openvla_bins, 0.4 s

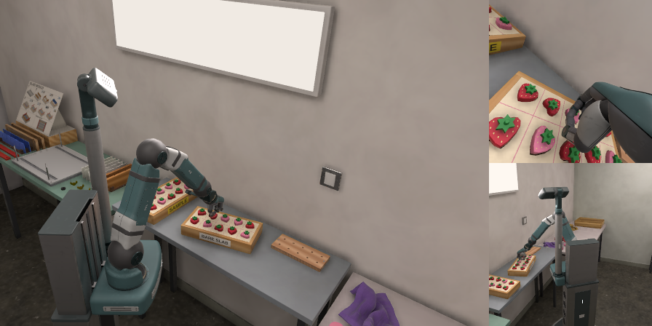R -135 239 1682, -9 88 47, 59 -34 73, 0, tips 17 40 106, 20 49 107, 7 43 65. Camera 1081, 6 -89 -46

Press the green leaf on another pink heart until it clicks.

158 132 153 129 134 132 0 128 128 129 128 128 128 128 130 128
